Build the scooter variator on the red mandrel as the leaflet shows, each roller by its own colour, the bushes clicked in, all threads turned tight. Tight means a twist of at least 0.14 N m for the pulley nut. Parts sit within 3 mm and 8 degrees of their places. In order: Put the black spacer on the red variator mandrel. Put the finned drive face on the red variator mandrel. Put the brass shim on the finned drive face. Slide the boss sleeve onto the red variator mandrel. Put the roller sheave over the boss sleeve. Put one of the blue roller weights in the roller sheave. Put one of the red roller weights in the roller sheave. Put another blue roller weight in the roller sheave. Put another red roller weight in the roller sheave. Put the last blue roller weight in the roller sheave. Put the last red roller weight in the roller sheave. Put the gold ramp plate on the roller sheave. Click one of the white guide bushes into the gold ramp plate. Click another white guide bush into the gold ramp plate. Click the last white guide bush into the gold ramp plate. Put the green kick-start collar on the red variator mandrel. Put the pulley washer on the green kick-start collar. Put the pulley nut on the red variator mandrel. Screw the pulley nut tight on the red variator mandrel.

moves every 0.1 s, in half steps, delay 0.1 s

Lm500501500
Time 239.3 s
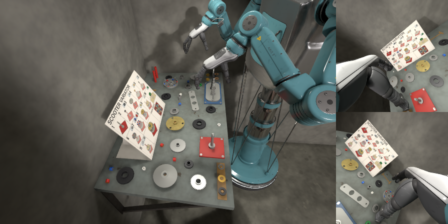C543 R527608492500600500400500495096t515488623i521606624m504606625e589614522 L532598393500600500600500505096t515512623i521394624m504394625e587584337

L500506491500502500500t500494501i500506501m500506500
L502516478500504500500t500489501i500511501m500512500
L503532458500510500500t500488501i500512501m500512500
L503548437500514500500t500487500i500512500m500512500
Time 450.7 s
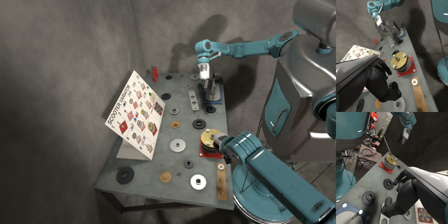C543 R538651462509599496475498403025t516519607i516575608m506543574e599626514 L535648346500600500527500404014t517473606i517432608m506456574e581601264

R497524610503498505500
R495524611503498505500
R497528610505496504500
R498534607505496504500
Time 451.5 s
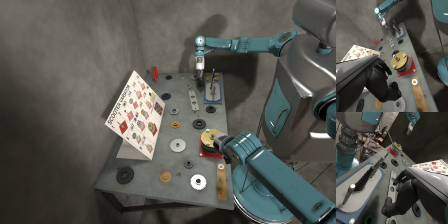C543 R536666508502600498478499402025t516519607i516575608m506543574e604624518 L535648346500600500527500404014t517473606i517432608m506456574e581601264

R497574551
R499564528
R499544512
R499522503501500502500
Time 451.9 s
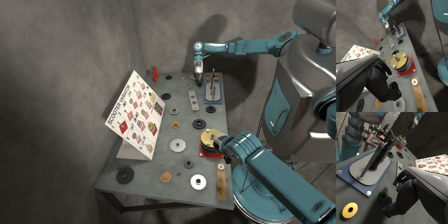C543 R536679517501600500479500402025t516519607i516575608m506543574e601627515 L535648346500600500527500404014t517473606i517432608m506456574e581601264

hold
R499500498
hold
hold
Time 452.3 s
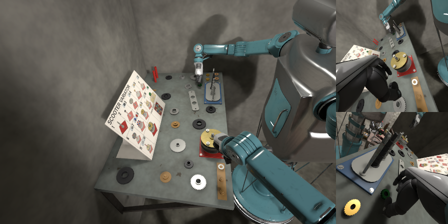C543 R536681517500600500479500402025t516519607i516575608m506543574e601627515 L535648346500600500527500404014t517473606i517432608m506456574e581601264

hold
R500508500
R500518500
R499526498
R499526498
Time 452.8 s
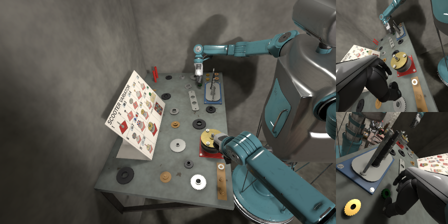C543 R536683517500600500479500402025t516519607i516575608m506543574e601629514 L535648346500600500527500404014t517473606i517432608m506456574e581601264

R500524500
R500520500
R500512500
hold
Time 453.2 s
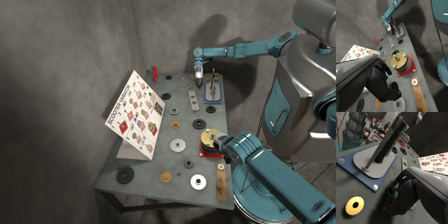C543 R536688517500600500479500402025t516519607i516575608m506543574e600630513 L535648346500600500527500404014t517473606i517432608m506456574e581601264

hold
hold
Rt501505500i501495500
hold
Ri501495500
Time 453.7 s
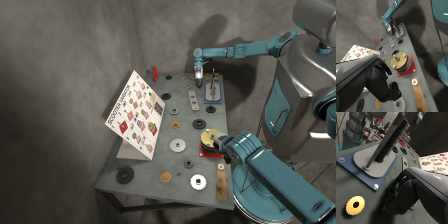C543 R536688517500600500479500402020t517522607i517571608m506543574e600630513 L535648346500600500527500404014t517473606i517432608m506456574e581601264

Ri500495500
Ri500495500
Rt500502500i500495500
Rt501503500i501495500
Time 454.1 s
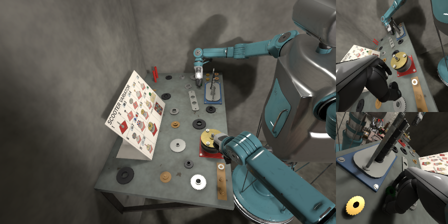C543 R536688517500600500479500402015t517524607i517566608m506543574e600630513 L535648346500600500527500404014t517473606i517432608m506456574e581601264

Rt500500499i500499499
Rt500503498i501497498m500500499
Rt500506497i501494496m500500497
Rt500508497i501492496
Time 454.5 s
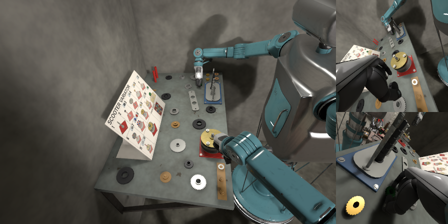C543 R536688517500600500479500402014t517526606i518565608m506543573e600630513 L535648346500600500527500404014t517473606i517432608m506456574e581601264

Rm500500497
Rt501508497i502490496m500500497
Rm500500497
Rt500508497m500500497
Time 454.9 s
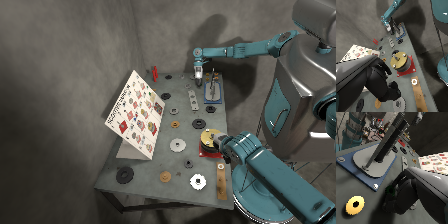C543 R536688517500600500479500402013t518526607i518566608m506543569e600630513 L535648346500600500527500404014t517473606i517432608m506456574e581601264

hold
Rm500500497
R502494499
R500482500m500500497
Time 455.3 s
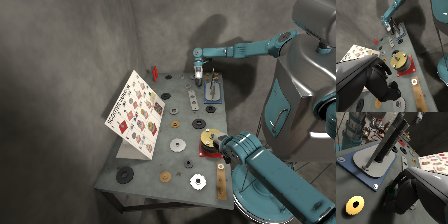C543 R536688517500600500479500402013t517526607i518565608m506544566e600630513 L535648346500600500527500404014t517473606i517432608m506456574e581601264

R499464498e509482513
R498446492
R499434476500504500500m500501499
R497426452500508500500
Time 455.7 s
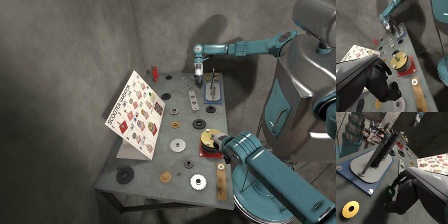C543 R535678515500600500478500402013t517526607i518565608m506544564e603626516 L535648346500600500527500404014t517473606i517432608m506456574e581601264

R496430428500512500500
R496442410499514498500
R494456399497514499500
R493468393498516501500
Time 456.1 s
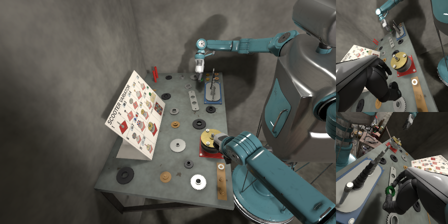C543 R535665497500600501469501405014t517526607i518565608m506544563e608625519 L535648346500600500527500404014t517473606i517432608m506456574e581601264

R494478390498516501500
R494484390497516499500
R493488388497518499500
R493490388498518501500e476514483
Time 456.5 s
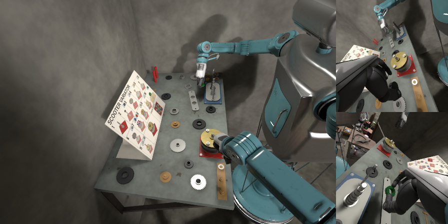C543 R533661474500600500458500409014t517526607i518565608m506544563e607628517 L535648346500600500527500404014t517473606i517432608m506456574e581601264

R493492388500518500500
R494492390500518500500
R496492389498518501500
R496492389498520501500
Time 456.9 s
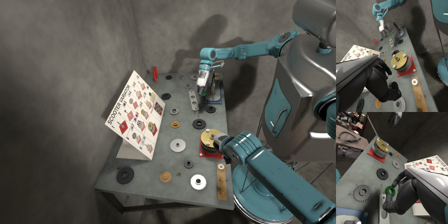C543 R532660450500600501446500416014t517526607i518565608m506544563e598632511 L535648346500600500527500404014t517473606i517432608m506456574e581601264

R496492389498520501500
R498492388499522498500
R498492388499524498500
R500490387500526500500
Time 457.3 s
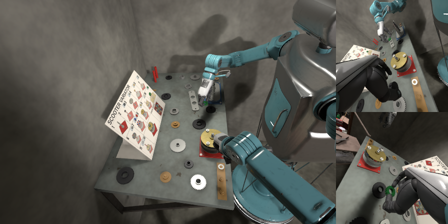C543 R532658427501600500434501425014t517526607i518565608m506544563e586637498 L535648346500600500527500404014t517473606i517432608m506456574e581601264

R501488389498526501500
R503488390498528501500
R506490391500532500500
R507490388500536500500e448494396
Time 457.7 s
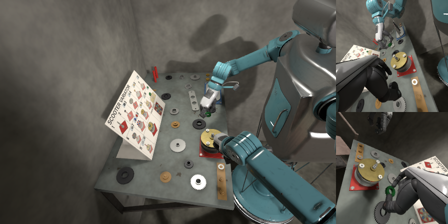C543 R532656403500600500420500441014t517526607i518565608m506544563e574641478 L535648346500600500527500404014t517473606i517432608m506456574e581601264

R508496394500534500500e453482403
R507506406501530502500e470488408
R505516432498524501500e488502430
R503524462498512501500
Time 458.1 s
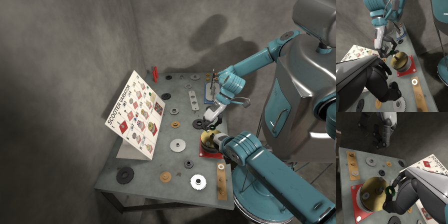C543 R533657384500600500408500460014t517526607i518565608m506544563e568638459 L535648346500600500527500404014t517473606i517432608m506456574e581601264

R502522487500504500500
R501512497
hold
hold
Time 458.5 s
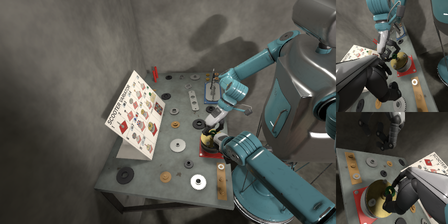C543 R534660382500600500408500462014t517526607i518565608m506544563e568640458 L535648346500600500527500404014t517473606i517432608m506456574e581601264

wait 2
R499504503498500496500
R497508504497500495500
R496516502
R500522500
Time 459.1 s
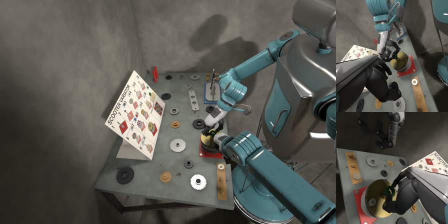C543 R533661382502600499408502462014t517526607i518565608m506544563e569641459 L535648346500600500527500404014t517473606i517432608m506456574e581601264

R500524500
R500522500
R500514500
hold
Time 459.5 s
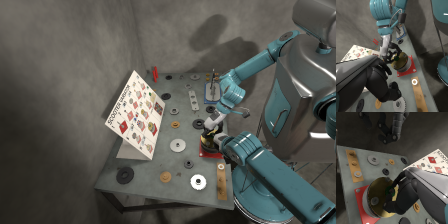C543 R533665382502600499408501461014t517526607i518565608m506544563e570642459 L535648346500600500527500404014t517473606i517432608m506456574e581601264

Rt501508496i501491497m500501499
hold
hold
R500500500
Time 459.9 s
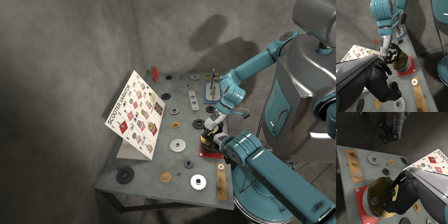C543 R533665382502600499408501461014t518526607i517566608m506545563e570642459 L535648346500600500527500404014t517473606i517432608m506456574e581601264

R498494501
R499494503
R501498502500500500500
R501504502
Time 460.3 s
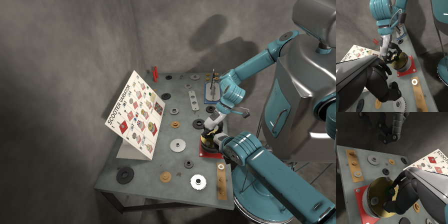C543 R533665382502600499408502461014t518527607i517566609m506545562e570642459 L535648346500600500527500404014t517473606i517432608m506456574e581601264

R500508500
R500508500
hold
R500504500
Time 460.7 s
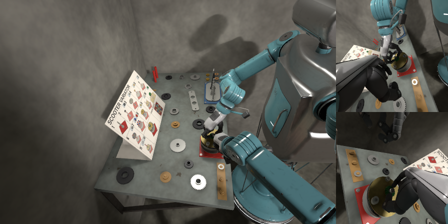C543 R533665382502600499408501462014t518527607i517566609m506545562e570642459 L535648346500600500527500404014t517473606i517432608m506456574e581601264

hold
hold
R500498500
R500494500
R498494501t499507496i502490495
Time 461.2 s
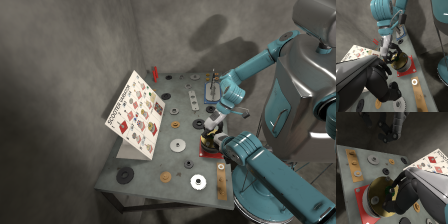C543 R533665383502600499408502462014t518527607i517566609m506545562e570642459 L535648346500600500527500404014t517473606i517432608m506456574e581601264

R498498501
R498504501
R498510501
hold
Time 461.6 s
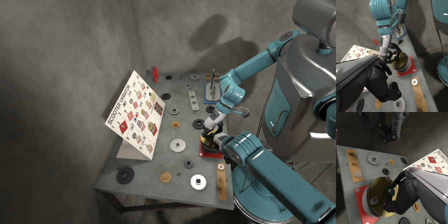C543 R533665383502600499408502461014t518526607i518566609m506545562e570642459 L535648346500600500527500404014t517473606i517432608m506456574e581601264

hold
hold
R498498501
R498494501
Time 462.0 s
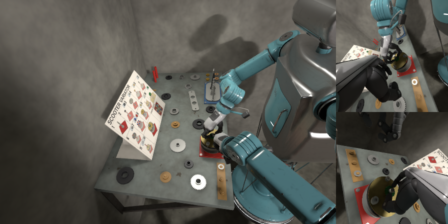C543 R533665383502600499408502461014t518526607i518566608m506545562e570642459 L535648346500600500527500404014t517473606i517432608m506456574e581601264

hold
R497498499
R496504500
R496508500
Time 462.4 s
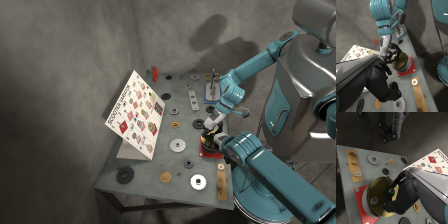C543 R533665383502600499408502461014t518526607i518565608m506545562e570642459 L535648346500600500527500404014t517473606i517432608m506456574e581601264

hold
Rt498508496
hold
R498504501
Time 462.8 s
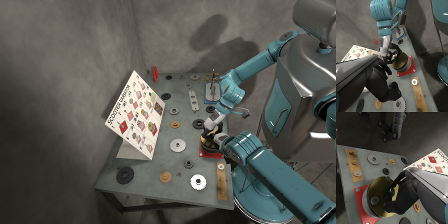C543 R533666383502600499408502461014t518526607i518565608m506545562e570643459 L535648346500600500527500404014t517473606i517432608m506456574e581601264

hold
R498498501
R498494501
R501494502
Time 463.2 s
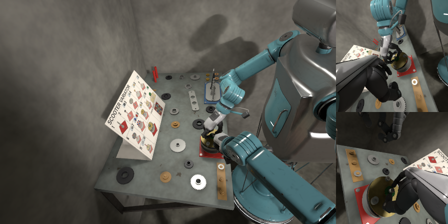C543 R533665383503600499408502461014t517526607i518565608m506545562e570642459 L535648346500600500527500404014t517473606i517432608m506456574e581601264

R503498501
R501504502
R500510500
hold
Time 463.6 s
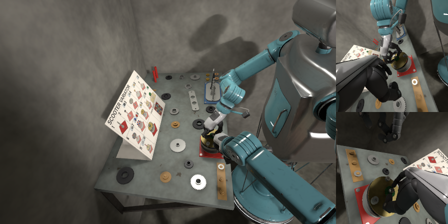C543 R533666383502600499408502462014t517526607i518565608m506545562e571643459 L535648346500600500527500404014t517473606i517432608m506456574e581601264

hold
R501498502
R503494501
R503494501
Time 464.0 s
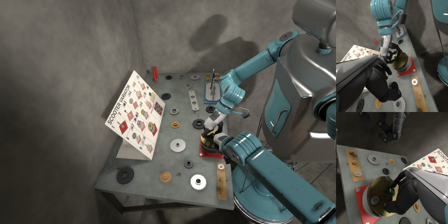C543 R533665383502600499408502462014t517526607i518566608m506545562e570643459 L535648346500600500527500404014t517473606i517432608m506456574e581601264

R503496501
R503504501
R503510501
hold
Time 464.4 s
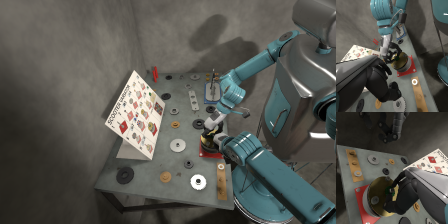C543 R534666383502600499408502462014t517527607i518566608m506545562e571643459 L535648346500600500527500404014t517473606i517432608m506456574e581601264

R503506501
hold
hold
R503498501
R503494501
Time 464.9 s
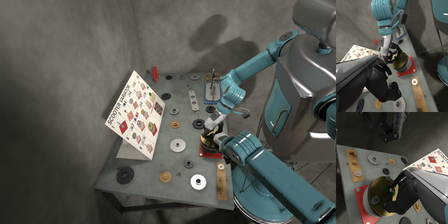C543 R534666383502600499408501462014t517527607i518566608m506545562e571643459 L535648346500600500527500404014t517473606i517432608m506456574e581601264

hold
R500498500
R500504500
R500508500
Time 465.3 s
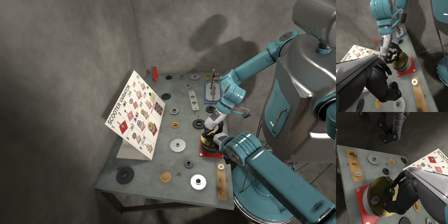C543 R534665383502600499408502462014t517527607i518566608m506545562e571643459 L535648346500600500527500404014t517473606i517432608m506456574e581601264

R500508500
hold
hold
R502506499t500504498i501495498
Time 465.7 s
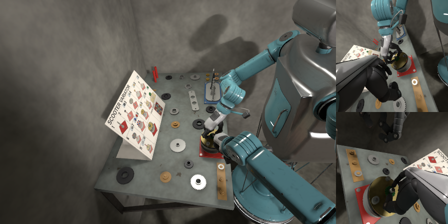C543 R534666382502600499408501462014t517527607i518566608m506545562e571643459 L535648346500600500527500404014t517473606i517432608m506456574e581601264

Rt500501500i500499500
Rt500499500i500501500
Rt500498500i500502500
R500504500t500497500i500503500
Rt500496500i500503500
Rt500494500i499506500m500499504
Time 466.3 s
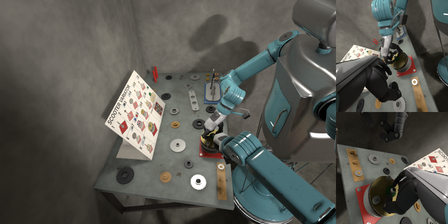C543 R534666382502600499408502461018t517524607i518569608m506545562e571643459 L535648346500600500527500404014t517473606i517432608m506456574e581601264

Rt500496500m500498507
Rt500499500i499501500m500498507
R500490500t500501500i499500500m500499507 L499500489
R501472497i500499500m500500505 L495500473
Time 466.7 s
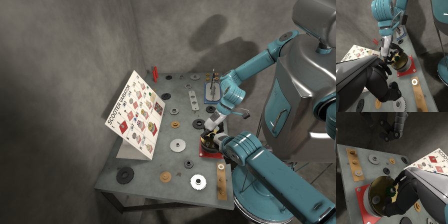C543 R534666383503600499408502462023t517520607i517573608m506543569e571643459 L535648346500600500527500404014t517473606i517432608m506456574e582601264

R506462477500496500500 L492500450
R511464444501490502500e471458461 L488500425
R514474416501484502500m500500501e459436452 L485500411
R518488400501482502500e459426443 L486500408
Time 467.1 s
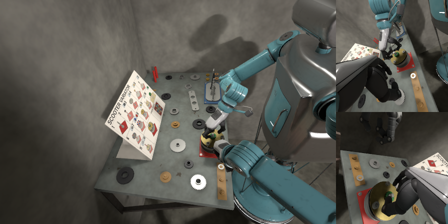C543 R535659375502600500410501457022t517521607i517572608m506543574e565635452 L533647334500600500528500404014t517473606i517432608m506456574e591597261

R519514402499482503500e470436443 L487502423
R515544417499484503500e484456452 L490500447
R511568444498490501500e500494466 L496500471
R505582470498494501500e513524482
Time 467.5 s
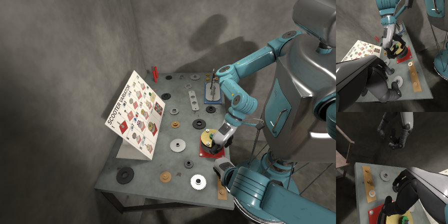C543 R539664356500600501415501447022t517521607i517572608m506543574e561626441 L531648319500600501527501404014t517473606i517432608m506456574e596595259

R502574487e515532494 L499500498
R501554497
R501530502
hold
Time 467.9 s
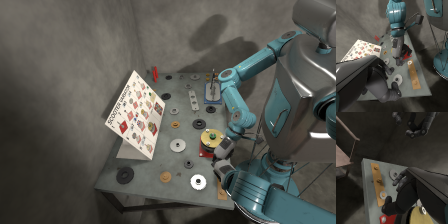C543 R539678354500600500416500445022t517521607i517572608m506543574e564631441 L531648319500600500527500404014t517473606i517432608m506456574e596595259

R500502500
hold
R500500500
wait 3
R500510500
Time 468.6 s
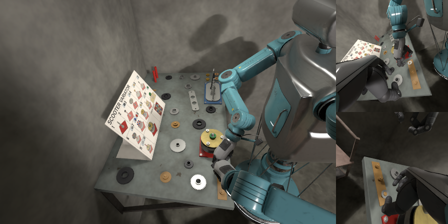C543 R539678354500600500416500445022t517521607i517572608m506543574e564631441 L531648319500600500527500404014t517473606i517432608m506456574e596595259

R498520501
R498526501
R500528500
R500526500
